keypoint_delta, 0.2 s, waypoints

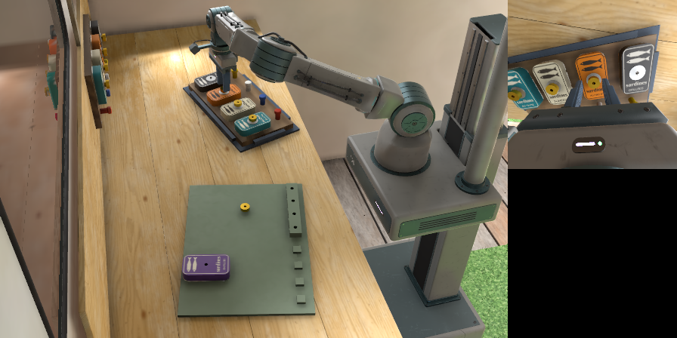R -105 1091 1644, -1 100 -1, -42 1 91, 37. Base. Camera 1174, -1 66 75, 100 1 0

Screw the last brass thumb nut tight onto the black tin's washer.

R502482487501499501500499500 B500500500
